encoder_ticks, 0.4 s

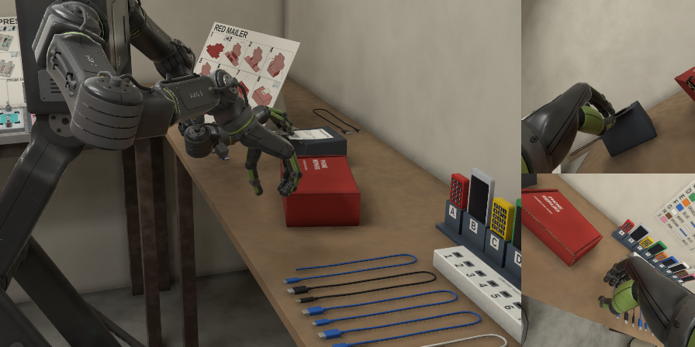R joints 63 70 -82 134 41 -63 61, 398 -220 929, -1 1 -100, 98 21 -1, 29, tips 15 25 124, 21 69 125, 4 69 126, -13 69 121, -28 71 109. L joints 34 50 -94 110 -63 -95 116, 454 250 886, 85 24 -47, -45 -13 -88, 1, tips 15 -39 123, 21 -53 125, 4 -55 125, -13 -51 121, -28 -52 109. Torso joints 457. Base. Camera 356 -1595 1471, 2 94 -35, 100 -2 -1
2770,2846,1119,3570,2510,1332,2741,29,15,25,124,21,69,125,4,69,126,-13,69,121,-28,71,109,2429,2612,984,3299,1337,962,3367,1,15,-39,123,21,-53,125,4,-55,125,-13,-51,121,-28,-52,109,457,0,0,2048

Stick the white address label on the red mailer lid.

2771,2846,1119,3570,2511,1332,2741,29,15,25,124,21,69,125,5,68,125,-12,69,121,-28,71,109,2454,2654,986,3418,1349,938,3293,0,15,-40,123,21,-53,124,4,-55,125,-13,-51,121,-28,-52,109,457,0,0,2048
